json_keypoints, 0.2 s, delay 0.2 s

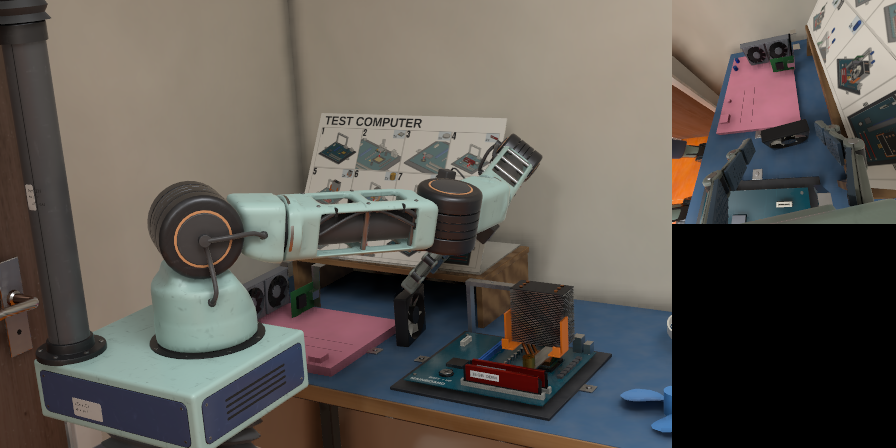R 654 40 111, -9 64 -76, 99 15 0, 101. Base. Camera -940 -894 726, 79 55 -27, 55 -83 -8
{"arm": {"points": [664.9, -37.0, 202.8, 593.7, 30.7, 111.0, 713.7, 48.6, 111.4]}, "base": [0.0, 0.0, 0.000]}

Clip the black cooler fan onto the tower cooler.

{"arm": {"points": [665.3, -33.3, 189.8, 593.6, 33.8, 98.0, 713.3, 52.7, 98.4]}}
